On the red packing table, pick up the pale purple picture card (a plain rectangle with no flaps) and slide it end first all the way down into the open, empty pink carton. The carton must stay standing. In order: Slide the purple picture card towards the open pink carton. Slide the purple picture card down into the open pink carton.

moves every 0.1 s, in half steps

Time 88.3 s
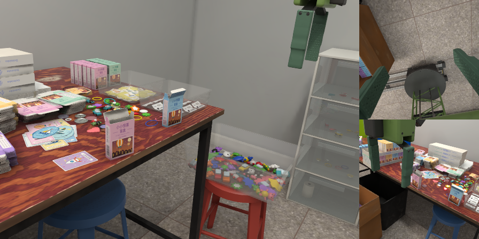C521 R557519394500600500556500583104e614371340

R500500500500500500460
R484498501500500500460
R456492503500500500460
R426492506500498500460
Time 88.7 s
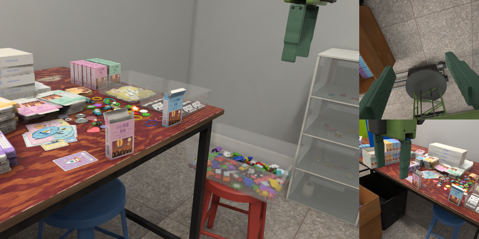C521 R551518394500600500556500583071e611372340

R404492507500498500460
R392496507500498500470
R388498508
R390502508
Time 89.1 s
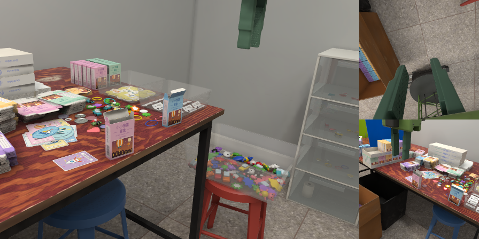C521 R531517396501600500555500583034e599378341

R390508508500498502500
R390512508
R390516510500498500500
R392520507500498500500
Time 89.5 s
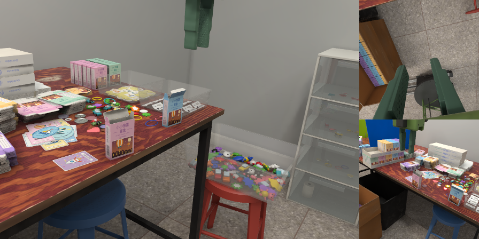C521 R505520398501600500554500584034e584388344

R392524507
R394530507500498502500
R396536509
R398542508500498502500
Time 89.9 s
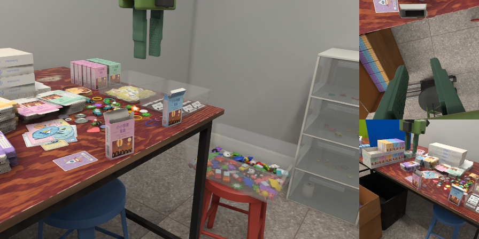C521 R482526400501600500553500585034e568402347

R402548508
R406558507500498502500
R412566506
R418576505500498500500
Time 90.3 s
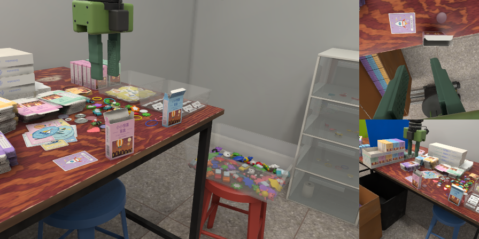C521 R463539401500600500552500586034e553420350

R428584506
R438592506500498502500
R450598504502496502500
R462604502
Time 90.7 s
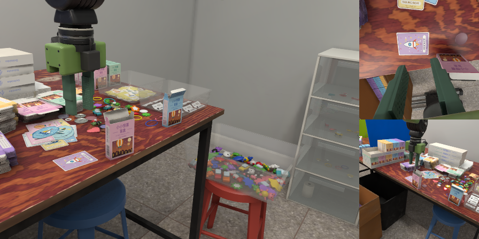C521 R450559402501600500550500587034e541439354

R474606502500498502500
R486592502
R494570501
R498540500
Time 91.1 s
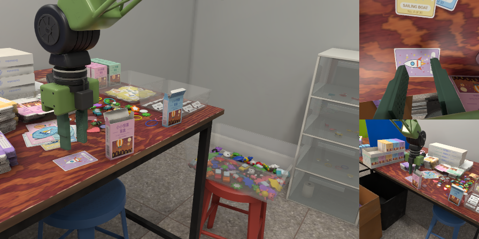C521 R447576402500600500550500587034e535453356

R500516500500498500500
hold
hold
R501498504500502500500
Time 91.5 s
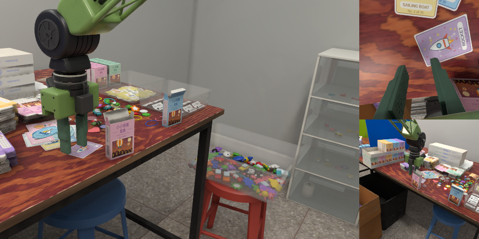C521 R447577402500600500549500587034e534454356

R499494518500508500500
R498492537500516500500
R498494549500522500500
R498496551500528500500
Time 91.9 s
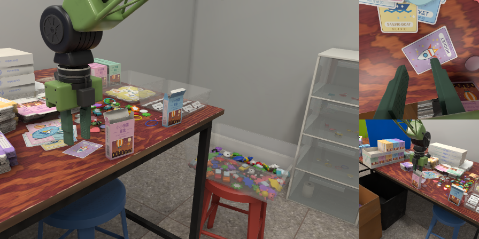C521 R447576411500600500560500580034e535456360

R497502545500530500500
R498508535500530500500
R499510520500524500500
R499508508500516500500
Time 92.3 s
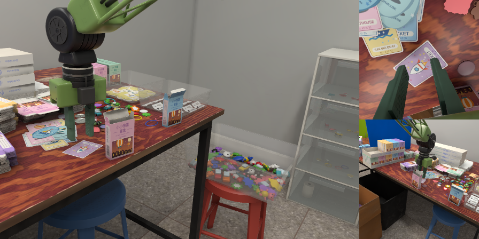C521 R447577417500600499574500567034e535462364

hold
R500502500
hold
R500500498500502500500
hold
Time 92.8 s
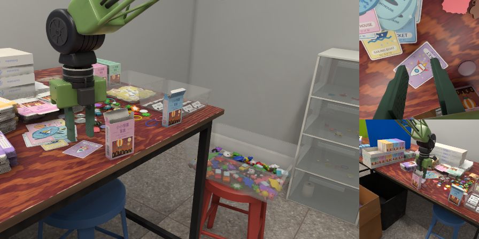C521 R447578417500600500576500565034e535462364

R500500500
R500504502
R500514500
R502524500
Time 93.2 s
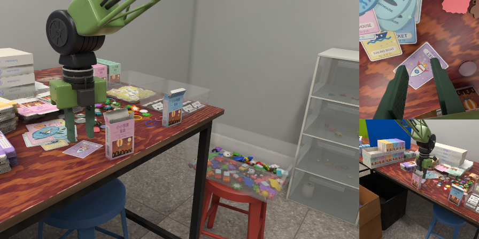C521 R447579417500600500576500565034e535463364

R502528500
R500522502
R498516500
R500512500502498500500
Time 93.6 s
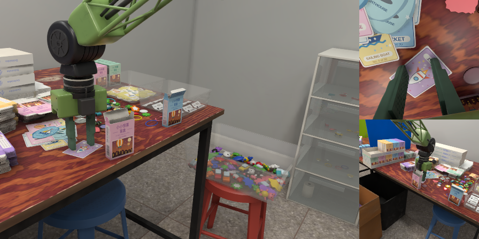C521 R447583417500600500576500565034e534465365

R497510494500492500500
R496510487500486500500
R492510477500478500500
R491510467500470500500
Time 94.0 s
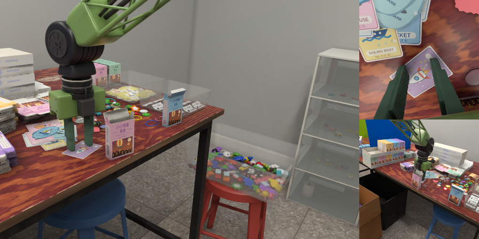C521 R446583415500600500569500572034e533465364

R493510467500468500500
R495510466500468500500
R499510466500466500500
R500510464500466498500
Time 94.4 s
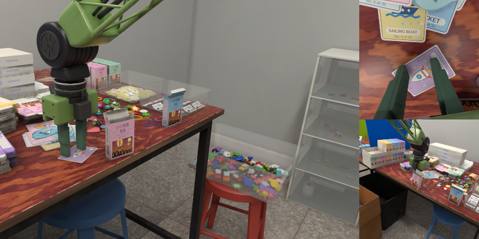C521 R445583409499600500553500585033e532462360

R504510463500466498500
R507510466500468500500
R513510468500468500500
R515510467500466500500
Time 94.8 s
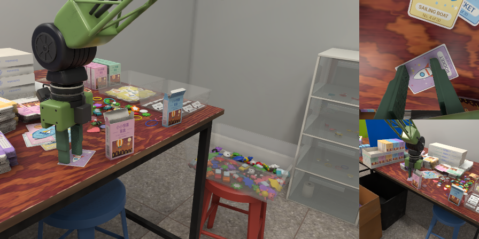C521 R446583401500600500528500596033e532458356

R517510469500466498500
R518510471500466498500
R518510471500466500500
R522510470500466500500
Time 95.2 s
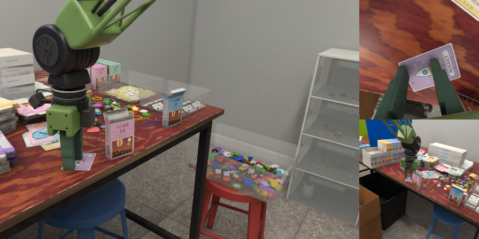C521 R449583395500600500504500600033e533453353

R524510472498468498500
R524510476498468498500
R524510476496466499500
R526510475494468499500
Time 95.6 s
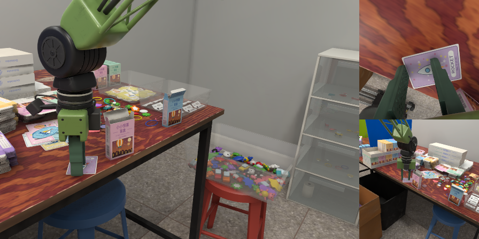C521 R453583391500600500483500599034e534448351

R523510480496474499500
R520510485498478498500
R513510490
hold
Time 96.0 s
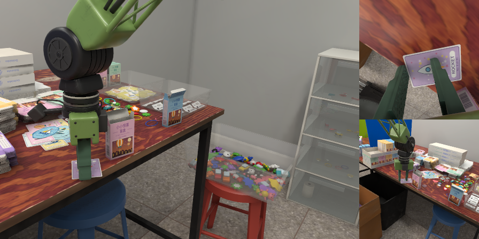C521 R457583387500600499465501594034e535445349

hold
hold
R505510495498500498500
R511510492
R515510490
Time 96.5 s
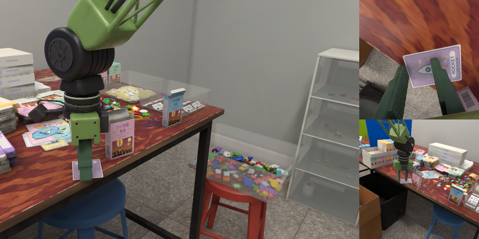C521 R458583387500600499464501593034e536444349

R516510489
R516510489
R515508492
R511498494496500503500
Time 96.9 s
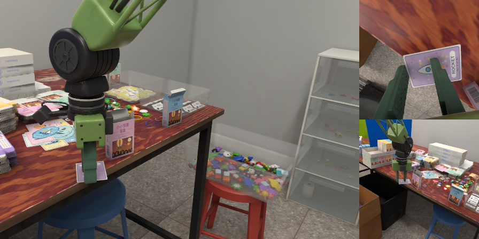C521 R460583385500600499464501593034e536442348

R505488495497500509500
R501478496501500520500
R499476496507498529500
R501480496512496535500
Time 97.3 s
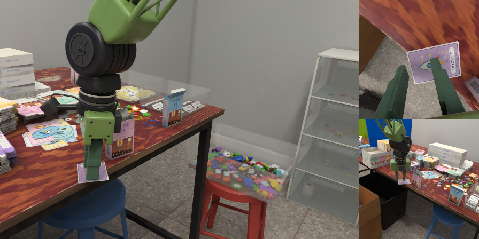C521 R461580384487599500464495593034e541434348

R501488496518496534500
R503490495521496531500
R503492493523496529484
R503496495522496521500
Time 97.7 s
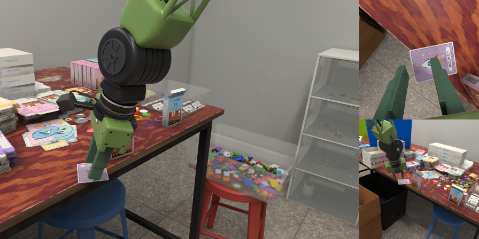C521 R461577382464592513464473589034e545426344

R501498496518496513500
R500498498516498512500
R502500498516500512500
R504500497522500513500
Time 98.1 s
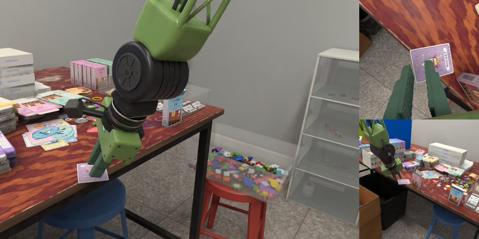C521 R462577382455586524466459585018e545424341

R504502497529498516500
R506504497535500515500
R506504497536502512500
R503504495536504512500
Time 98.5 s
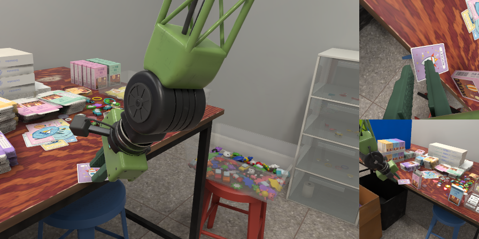C521 R463577381447573543471437572018e541426336

R504504499536504512500
R504506497536506510500
R504506499538508508500
R502508500538510508500
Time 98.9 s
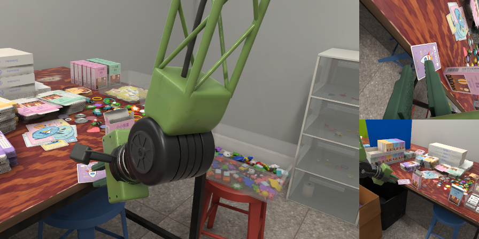C521 R463578381444555562479418553018e533434330

R502508502536512508500
R503506504536512508500
R501506506536514508500
R501506506536516508500
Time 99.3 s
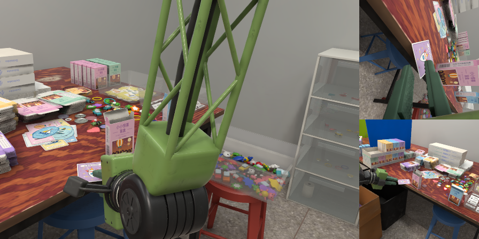C521 R464580382448533579488406532018e525447324

R499504506534516509500
R499502508534518509500
R500502510532518511500
R499502508526516510500
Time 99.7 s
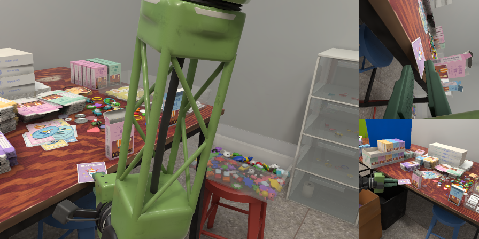C521 R464580383457510590496400509018e517462320

R499500508519512507500
R499498504511508504500
hold
hold
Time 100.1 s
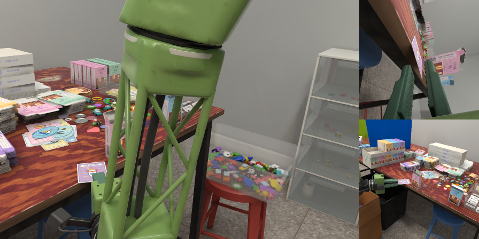C521 R464580384463500593500400500018e514468319

R492500501
R487500504
R487500508
R492500511
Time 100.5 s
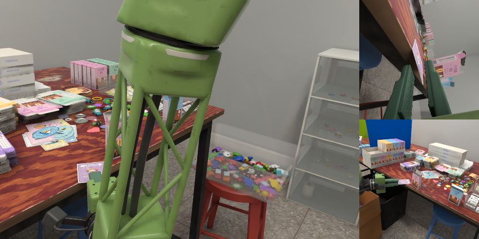C521 R462580385463500593500400500018e514468320

R495500509
R497500507
hold
hold
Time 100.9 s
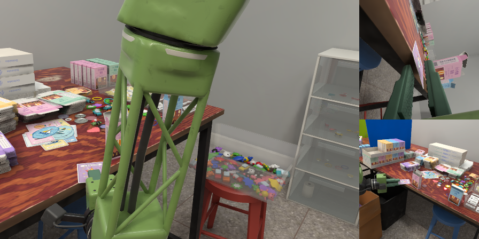C521 R461580387462500593500400500018e514469321

R500498500500500500482
hold
R500500500
hold
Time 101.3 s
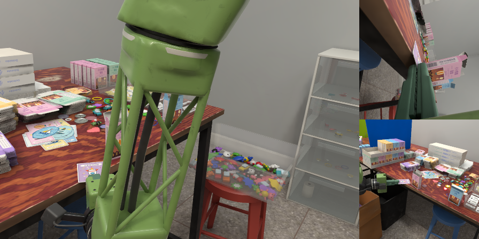C521 R461580387462500593500400500000e515469321

hold
hold
R498496500
R496478503
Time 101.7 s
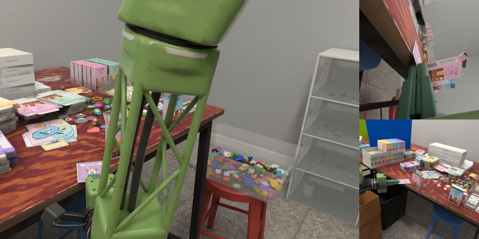C521 R461579387462500593500400500000e515468321

R495456505498498498500
R495438507489490494500
R493432507480482487500
R493428509473478484500
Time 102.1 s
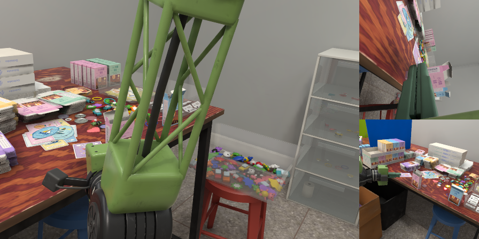C521 R459566388455511589494401510000e521453322

R493432509471478484500
R498432512469478487500
R500434512469478487500
R502436514469478487500
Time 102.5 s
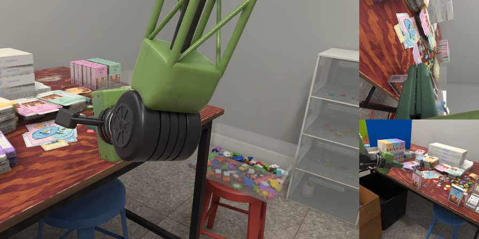C521 R459552391444534576481406528000e537428327

R502440514469478487500
R505444517468480487500
R507450519468482487500
R509458519467484485500
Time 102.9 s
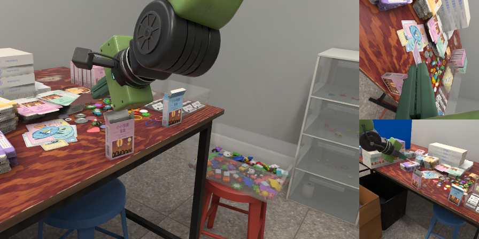C521 R460542394439553560469415543000e553410333

R511464520467486483500
R513470520467488483500
R513476520467488481500
R513484518469490481500
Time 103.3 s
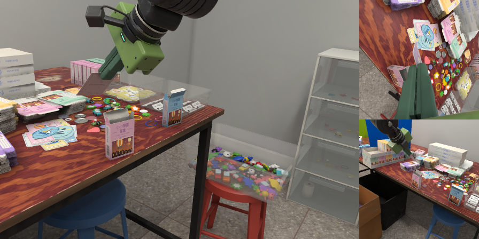C521 R463534399443574536453435560000e565401339

R515488518472494480500
R515494518474496478500
R517496519475496474500
R518504521477496469500
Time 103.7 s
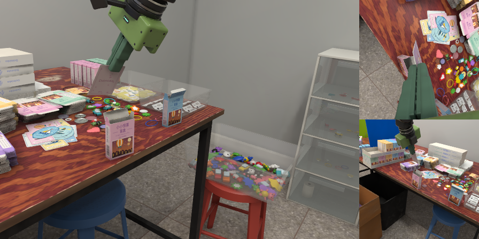C521 R467533403457588519442456568000e568401345

R517508519478498467500
R517514519480498465500
R519516519484498464500
R517522517491498471500
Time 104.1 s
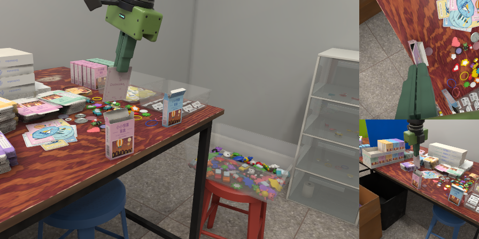C521 R471536407480598507433481572000e564408351

R511526516497498482500
R506522511499500492500
R503512506499500496500
hold
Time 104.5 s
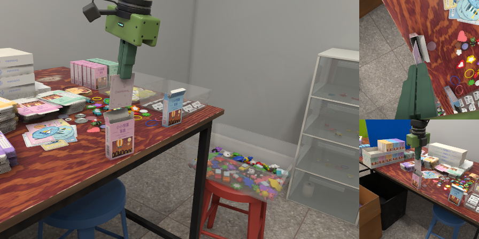C521 R472540409486599506431486572000e561413354

hold
hold
R500508498
R500516498
R500522500
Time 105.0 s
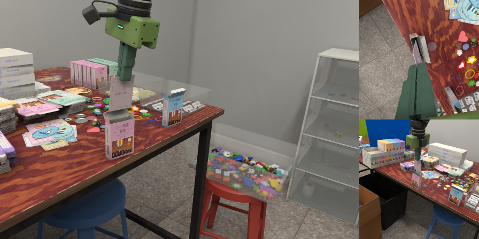C521 R472541409486599506431486571000e561413354

R500524500
R500526500
R500528500
R500532500
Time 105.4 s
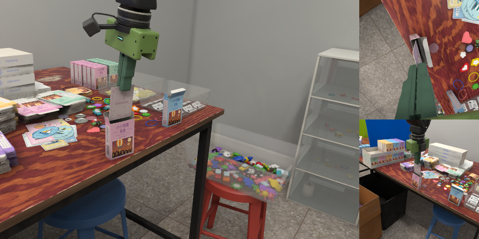C521 R472547409486599506431486571000e559416355

R498538502
R498542502
R498544502
R498544502
